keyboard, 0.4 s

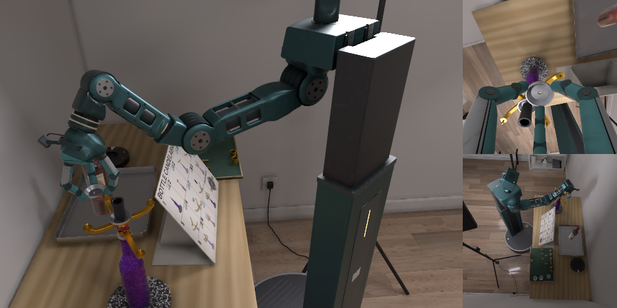R -332 533 727, 1 100 1, 64 -1 77, 45, tips 0 -31 152, 26 15 152, -27 16 152. Base. Camera 901, -1 52 85, 100 2 0

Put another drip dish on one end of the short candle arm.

> d4 r13 s67 q7 x15
